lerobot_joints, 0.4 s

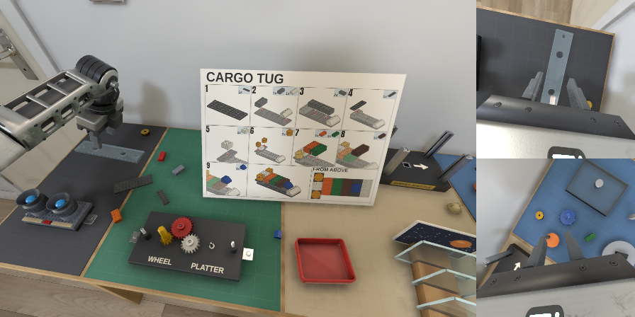R joints 63 99 -73 85 -104 64 50, 343 -684 930, 22 -36 -91, -85 -53 0, 36. L joints 68 29 -64 59 -138 95 95, 598 325 866, 13 39 -91, 95 -31 0, 48. Torso joints 391. Base. Camera 119 -8 1263, 67 -7 -74, -10 -100 0
{"right_j1.pos": 62.6, "right_j2.pos": 99.4, "right_j3.pos": -72.7, "right_j4.pos": 84.7, "right_j5.pos": -103.7, "right_j6.pos": 63.5, "right_j7.pos": 49.7, "right_grip.pos": 33, "left_j1.pos": 68.0, "left_j2.pos": 28.7, "left_j3.pos": -63.6, "left_j4.pos": 58.9, "left_j5.pos": -138.4, "left_j6.pos": 95.2, "left_j7.pos": 95.3, "left_grip.pos": 44, "t1.pos": 390.7, "forward.pos": 0.0, "left.pos": 0.0, "turn_left.pos": 0.0}

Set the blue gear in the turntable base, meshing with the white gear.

{"right_j1.pos": 59.7, "right_j2.pos": 95.7, "right_j3.pos": -75.6, "right_j4.pos": 72.4, "right_j5.pos": -101.3, "right_j6.pos": 57.4, "right_j7.pos": 47.0, "right_grip.pos": 33, "left_j1.pos": 68.0, "left_j2.pos": 28.7, "left_j3.pos": -63.6, "left_j4.pos": 58.8, "left_j5.pos": -138.4, "left_j6.pos": 95.2, "left_j7.pos": 95.3, "left_grip.pos": 44, "t1.pos": 390.7, "forward.pos": -0.1, "left.pos": 0.1, "turn_left.pos": 0.0}
